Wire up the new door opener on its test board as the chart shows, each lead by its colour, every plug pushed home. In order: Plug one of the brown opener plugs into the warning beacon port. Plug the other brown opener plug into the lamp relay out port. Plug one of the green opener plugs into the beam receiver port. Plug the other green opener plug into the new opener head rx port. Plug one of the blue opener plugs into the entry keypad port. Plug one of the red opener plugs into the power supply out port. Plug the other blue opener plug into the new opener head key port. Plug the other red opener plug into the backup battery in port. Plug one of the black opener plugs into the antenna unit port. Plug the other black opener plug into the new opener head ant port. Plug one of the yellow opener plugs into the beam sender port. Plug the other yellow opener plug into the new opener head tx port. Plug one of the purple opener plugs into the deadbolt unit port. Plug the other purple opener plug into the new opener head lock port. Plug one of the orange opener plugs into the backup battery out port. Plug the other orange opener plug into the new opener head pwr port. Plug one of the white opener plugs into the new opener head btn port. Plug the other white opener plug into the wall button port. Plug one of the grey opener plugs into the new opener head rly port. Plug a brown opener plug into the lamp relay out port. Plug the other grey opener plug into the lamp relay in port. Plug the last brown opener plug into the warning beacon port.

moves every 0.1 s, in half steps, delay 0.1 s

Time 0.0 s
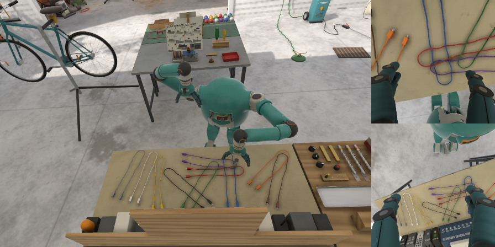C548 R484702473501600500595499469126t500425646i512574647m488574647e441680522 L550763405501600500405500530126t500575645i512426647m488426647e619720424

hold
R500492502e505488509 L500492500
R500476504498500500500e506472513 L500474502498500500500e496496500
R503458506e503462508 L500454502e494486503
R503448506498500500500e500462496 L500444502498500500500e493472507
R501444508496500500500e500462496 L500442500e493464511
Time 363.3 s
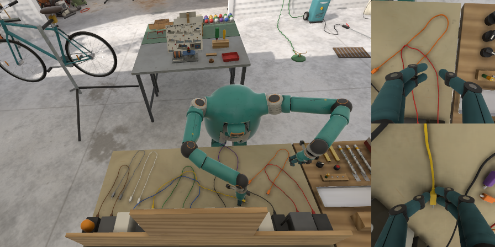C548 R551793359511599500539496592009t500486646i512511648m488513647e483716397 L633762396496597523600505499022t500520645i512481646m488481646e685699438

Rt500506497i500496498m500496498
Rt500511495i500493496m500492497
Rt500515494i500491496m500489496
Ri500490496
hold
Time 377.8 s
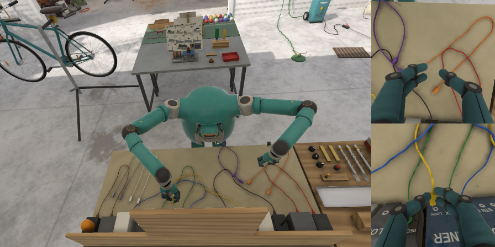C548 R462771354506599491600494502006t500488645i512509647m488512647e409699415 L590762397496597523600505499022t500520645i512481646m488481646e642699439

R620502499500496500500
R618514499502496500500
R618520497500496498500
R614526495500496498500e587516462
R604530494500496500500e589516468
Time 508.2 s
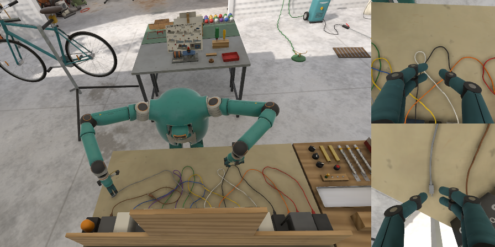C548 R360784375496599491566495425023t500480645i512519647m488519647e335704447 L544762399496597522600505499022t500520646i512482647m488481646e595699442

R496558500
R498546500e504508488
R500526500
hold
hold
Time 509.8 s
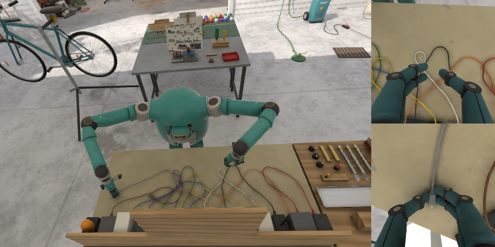C548 R359793375496599490567495426009t500485645i512510647m488512647e335706445 L544762399495597522600505499022t500520646i512482647m488481646e595699442

Rt500513495i500491496m500489496
hold
hold
R502476500500498500500t500517492i500487494m500486494
R504452496500494500500t500519491i500485493m500484493
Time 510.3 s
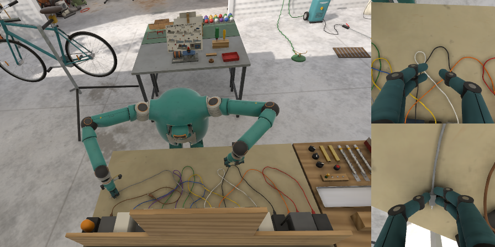C548 R359793375496599490567495426006t500487645i512509646m488511647e335706446 L544762399495597522600505499022t500520646i512482647m488481646e595699442

R514440484500480500500
R526446472502460500500i500485493
R537462457502444500500m500483493
R543482451502434500500
R545490447502430500500
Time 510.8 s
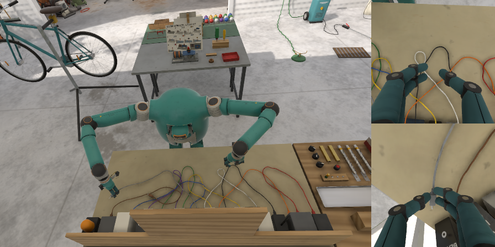C548 R366780368500600490588495453005t500487645i512509646m488511647e339705440 L544762399496597522600505499022t500520646i512482647m488481646e595699442

R543492445502432500500e533510446
R539500441500442500500e539510441
R531510440500456500500
R517516444500472500500
R505520454500488500500
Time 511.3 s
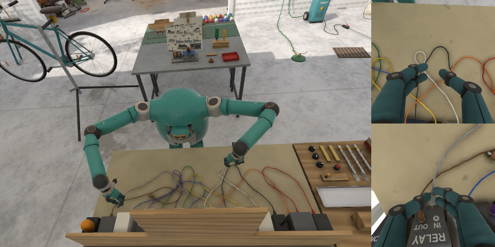C548 R376780352505600493600495504005t500487645i512509646m488510647e349709424 L544762399496597522600505499022t500520646i512482647m488481646e595699442

R500514474
hold
R500500500
hold
hold
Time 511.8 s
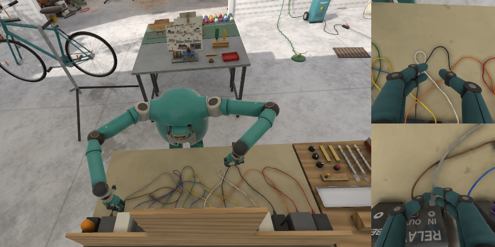C548 R377782347506600493600495507005t500487645i512509646m488510647e352711422 L544762399496597522600505499022t500520646i512482647m488481646e595699442

hold
R500500500500498500500
R498500494498498500500
R498500490496498498500
R500500486
R500500486
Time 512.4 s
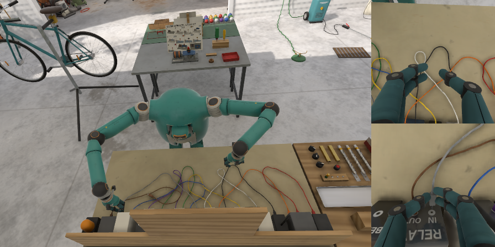C548 R376783346506599492599494508005t500487645i512509646m488510647e352712421 L544762399495597522600505499022t500520646i512482647m488481646e595699442

R500502488
R498502490
R500500490
R500500486
R500500478
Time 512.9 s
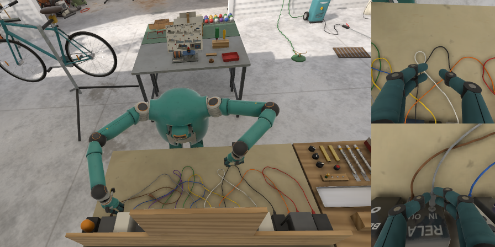C548 R376783343506599492599494508005t500487645i512508646m488510647e354713419 L544762399496597522600505499022t500520646i512482647m488481646e595699442

R500500470
R500500474
hold
hold
hold
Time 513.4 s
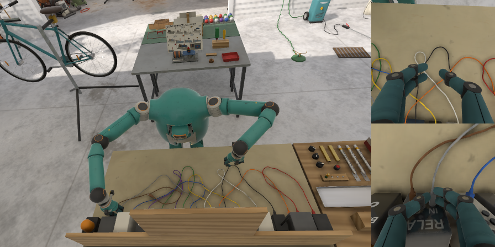C548 R376783340506600493599494508005t500487644i512509646m488511647e357714416 L544762400496597522600505499022t500520646i512482647m488481646e595699442

R500502496
R500502502m500483492
R500502502t500513494i500491496m500489495
R500502502t500503499i500501499m500499498
Rt500495501i500508501m500506500
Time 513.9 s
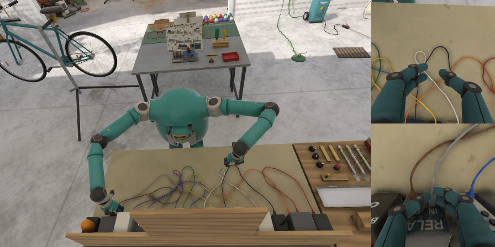C548 R376783340506599492599494508006t500487645i512509646m488511647e356713417 L544762399495597522600505499022t500520646i512482647m488481646e595699442

Rt500494501i500509501m500507500
Rt500494501i500508501m500506500
Ri500504500m500503500
Rt500499500i500501500
hold
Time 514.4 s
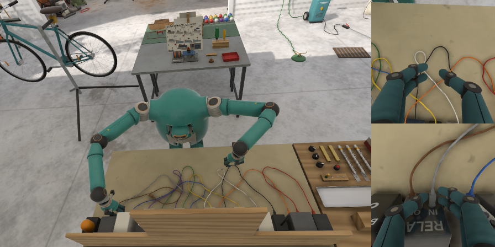C548 R376783340506599492599494508020t500481646i512518647m488518647e356714417 L544762399495597522600505499022t500520646i512482647m488481646e595699442

Rt500501500
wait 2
R500478506
R500460516e488470514
R503456538500502500500
R507464558500508500500
R519474558500528500500
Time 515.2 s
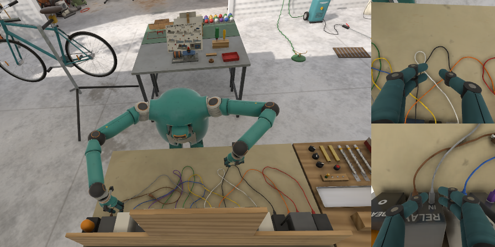C548 R376775346506599491600495507019t500482646i512518647m488518647e350707424 L544762399495597522600505499022t500520646i512482647m488481646e595699442

R533484544500550500500
R538494529502562500500
R540498517502564500500
R540500511500564498500e512488490
R538500511500564498500e514488488
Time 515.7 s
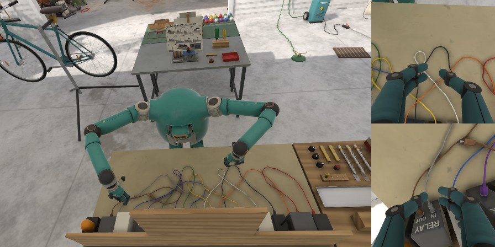C548 R386772355500599489591495458019t500482646i512518647m488518647e349703426 L544762399495597522600505499022t500520646i512482647m488481646e595699442

R538498511502566500500e518492484
R540500511502566500500t500499500e520494482
R540500511500564500500e520492484
R538502513500564500500e520492484
R538498511500564500500
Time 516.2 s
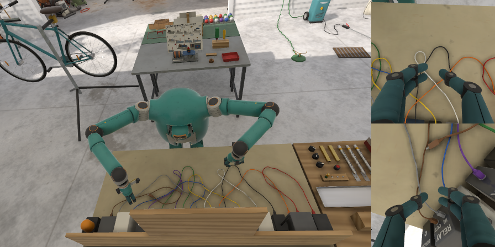C548 R396772359494599491549495413020t500481646i512518647m488518647e354700422 L544762399495597522600505499022t500520646i512482647m488481646e595699442

R540500511500564498500
R540498511500564498500
R538500511502564500500i500501500m500501500
R538502513502566500500
R540504517500566500500e528492482
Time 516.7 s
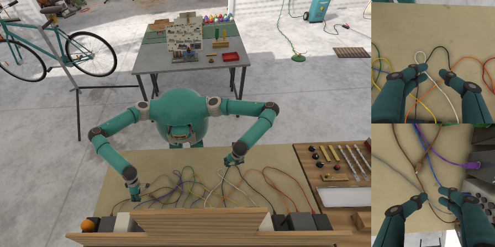C548 R407772362490599496490495401021t500481646i512518647m488518647e361700416 L544762399496597522600505499022t500520646i512482647m488481646e595699442

R538506519500564500500e528488484
R536508519500562500500e524496486
R534508520500558500500
R528508518502550500500
R516508512502528500500
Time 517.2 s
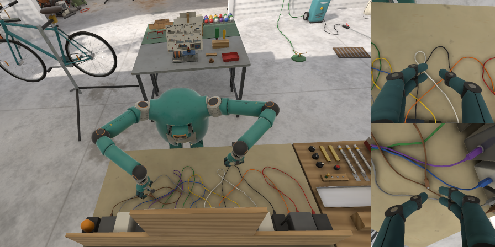C548 R417774368489599502437494423021t500481646i512519647m488519647e367699412 L544762399495597522600505499022t500520646i512482647m488481646e595699442

hold
hold
hold
hold
R500526502496486494500
R498552502490470490500
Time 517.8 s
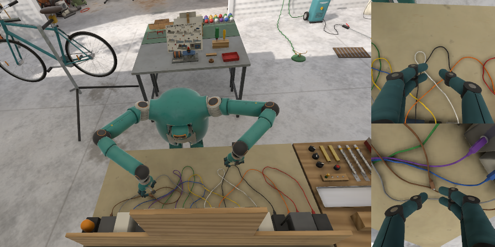C548 R419775369489599503432495427021t500481646i512519647m488519647e366701412 L544762399495597522600505499022t500520646i512482647m488481646e595699442

R496564504490466488500
R498562502492470488500
R500554502496482492500e490522502
R500542500t500504500i500495500m500496500
R500524500t500505500i500494500m500495500
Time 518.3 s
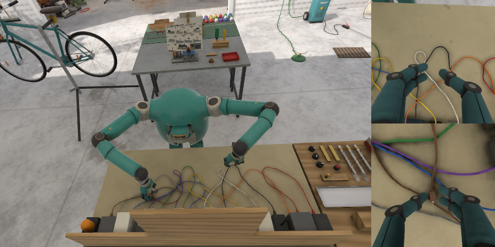C548 R418791369498600495451495413021t500481646i512519647m488519647e362708414 L543762399496597522600505499022t500520646i512482647m488481646e595699442

Rt500505500i500494500m500495500
R500500500t500505500i500494500m500495500
Rt500505500i500494500m500495500
Rt500501500i500494500m500499500
Rt500503499i500497499m500497499
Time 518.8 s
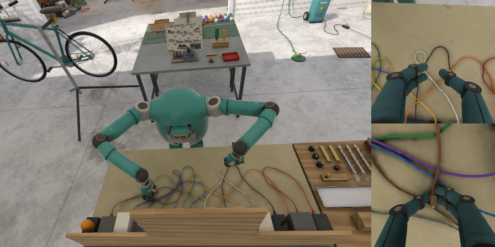C548 R418793369499600495451495413009t500487646i512511648m488513647e362708413 L544762399495597522600505499022t500520646i512482647m488481646e595699442

Rt500509496i500493497m500493497
Rt500514494i500490495m500489496
Rt500515493i500489495m500488495
hold
hold
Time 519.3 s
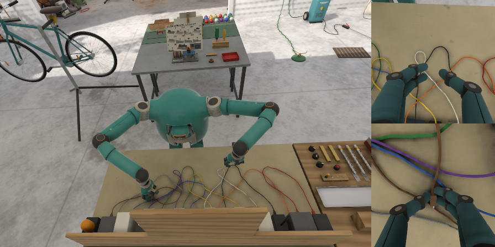C548 R418793369499600495451495413006t500487645i512509647m488512647e362708413 L544762399495597522600505499022t500520646i512482647m488481646e595699442

R500476500t500520491i500485493m500484494
R496452500500496500500t500522489i500483492m500483493
R480440496500482502500
R462442495500468502500m500482492
R442450489500452502500
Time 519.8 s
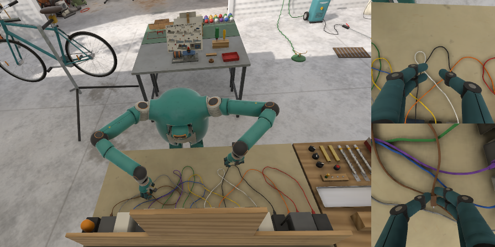C548 R415783369498600495459494409006t500488645i512509647m488512647e358703417 L544762399495597522600505499022t500520646i512482647m488481646e595699442

R426460487500440504500
R420466487500434504500e465486537
R422470487500432504500e468490534
R422474485500432504500e472492532
R422480485500434504500
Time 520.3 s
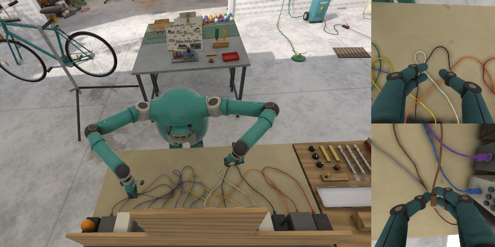C548 R395772365499600494517494402006t500488645i512509647m488512647e349700427 L544762399495597522600505499022t500520646i512482647m488481646e595699442

R422490485498434506500
R422496485498432504500
R420502485498432504500
R422508485496434504500
R422516485496434504500
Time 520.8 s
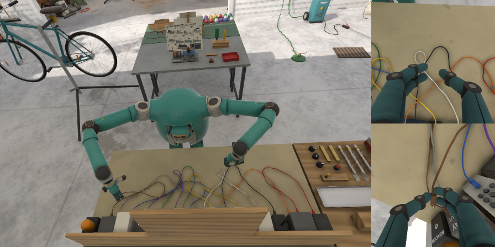C548 R373771361500600493572495431006t500488645i512509647m488512647e343702434 L544762399495597522600505499022t500520646i512482647m488481646e595699442

R420522483496432504500
R422524481496432502500
R424526479496436502500e498514498
R438528471496446502500
R455530461496460502500
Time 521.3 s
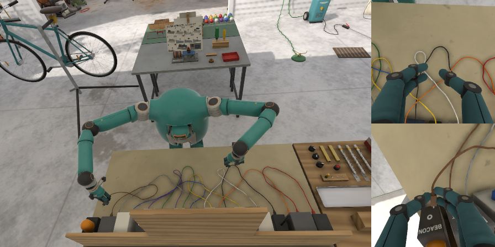C548 R351777356504599491599495485006t500488645i512509647m488512647e342707434 L544762399496597522600505499022t500520646i512482647m488481646e595699442

R475530458498478500500
R489526460500490500500
R496514476
R500504492
R500498500498500502500
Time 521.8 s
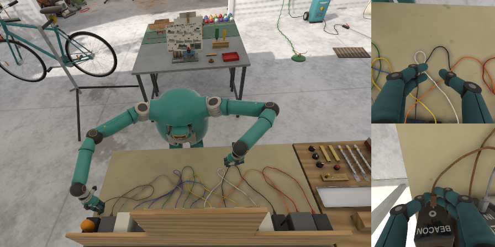C548 R347783347506599491600494501006t500488645i512509647m488512647e347713426 L544762399496597522600505499022t500520646i512482647m488481646e595699442

hold
hold
hold
R498500494496500500500
R496498488492498498500
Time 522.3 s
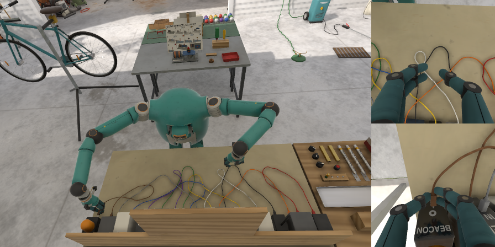C548 R347783347505599490600495501006t500488645i512509647m488512647e346713427 L544762399495597522600505499022t500520646i512482647m488481646e595699442

R496498484
R498500484
R500502486
R500502490
R500502490
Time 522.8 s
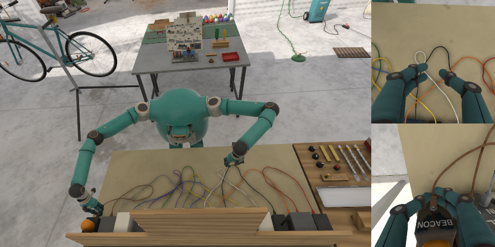C548 R346783343506599487600494502006t500488645i512509647m488512647e348714424 L544762399496597522600505499022t500520646i512482647m488481646e595699442

R500500486
R500500480
R502498474
R502498476
hold
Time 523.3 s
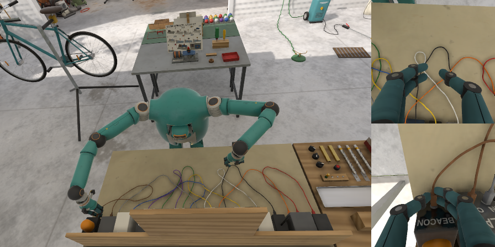C548 R346783340506599488600494502006t500488645i512509647m488512647e352716421 L544762400496597522600505499022t500520646i512482647m488481646e595699442

hold
R500498484
R502496480
hold
hold
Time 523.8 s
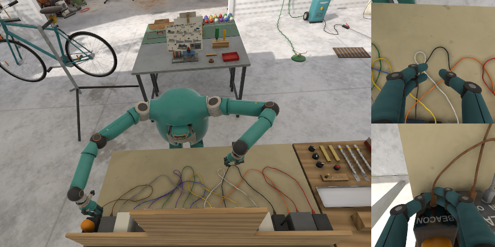C548 R346783340506599489600494502006t500488645i512510647m488512647e353716420 L544762400495597522600505499022t500520646i512482647m488481646e595699442

R500500480
R500502480
hold
R502498480
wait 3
R500500490
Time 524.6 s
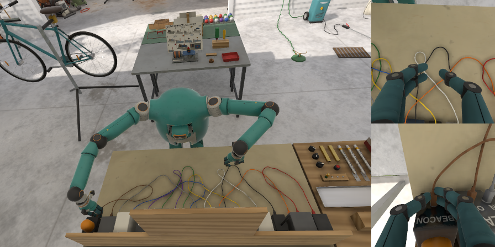C548 R346783340506599489600494502006t500489645i512510647m488512647e353716420 L544762400495597522600505499022t500520646i512482647m488481646e595699442

R500502500m500483492
R500502500t500514493i500489495m500488495
Rt500502498i500500498m500499498
Rt500493500i500508500m500506500
Rt500491500i500509500m500507500
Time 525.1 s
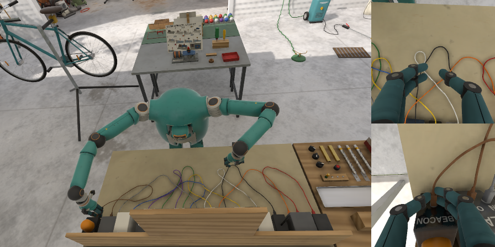C548 R346783340506599487600494502008t500487645i512511646m488514646e351716422 L544762399495597522600505499022t500520646i512482647m488481646e595699442

Rt500491501i500509500m500506500
R500500502t500496500i500504500m500503500
R500500502
Rt500501500
Rm500499500
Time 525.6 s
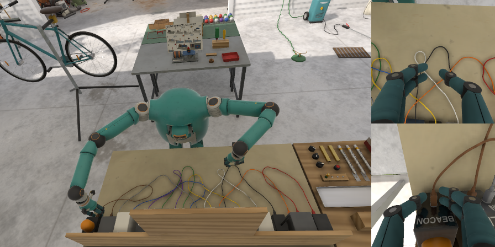C548 R346783340506599487600494502023t500479645i512519646m488520647e351716422 L544762399495597522600505499022t500520646i512482647m488481646e595699442

hold
hold
R500480506
R500460516e486470518
R501454538e469460540
R507462562502500500500e457458561
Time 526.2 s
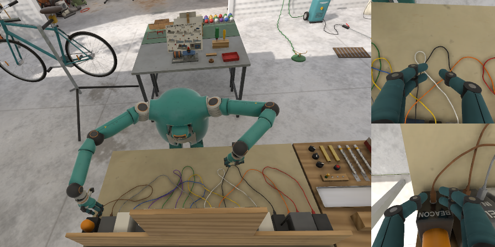C548 R346777345506599487600495502022t500480645i512519647m488519646e347710427 L544762399495597522600505499022t500520646i512482647m488481646e595699442

R527468582508500500500e457464565
R547472591512500500500e463468565
R563476591516502500500
R571480589520502500500
R573480585520500498500
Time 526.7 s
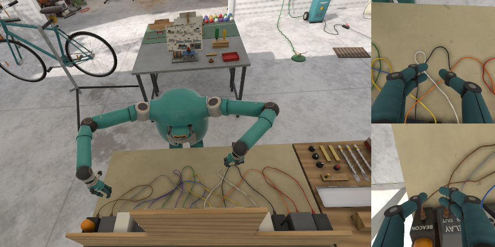C548 R359769369505600497600495500022t500480645i512519647m488519646e338702442 L544762399495597522600505499022t500520646i512482647m488481646e595699442

R575480585520500498500
R575480585520502500500
R573482585520502500500
R571482581520502498500e502488506
R565484575520502498500e502486504
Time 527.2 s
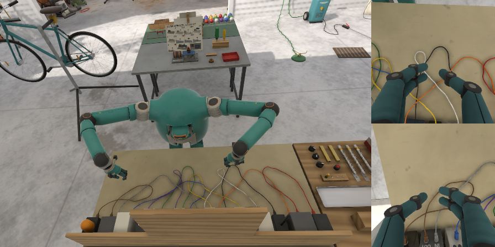C548 R379764393505599514600495498022t500480645i512519647m488519646e336699447 L544762399495597522600505499022t500520646i512482647m488481646e595699442

R551488557516500498500
R535492540510500500500
R518494520506500500500
hold
R502500500
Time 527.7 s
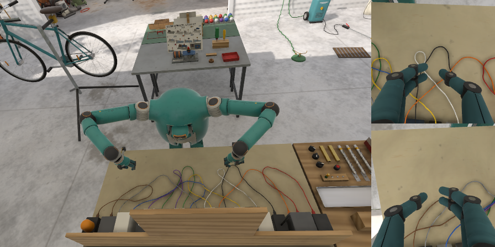C548 R387762402505597522600495497022t500480645i512519647m488519646e337697447 L544762399495597522600505499022t500520646i512482647m488481646e595699442

hold
hold
hold
hold
hold
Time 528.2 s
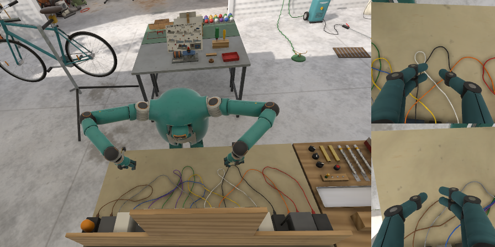C548 R388762402506597523600495497022t500480645i512519647m488519646e337697447 L544762399495597522600505499022t500520646i512482647m488481646e595699442

hold
hold
hold
hold
hold
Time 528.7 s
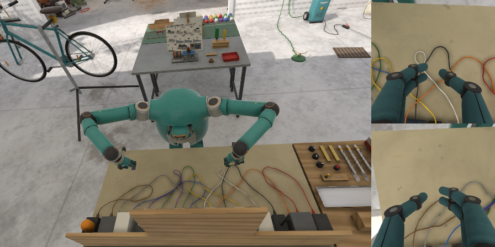C548 R388762402506597523600495497022t500480645i512519647m488519646e337697447 L544762399495597522600505499022t500520646i512482647m488481646e595699442

done
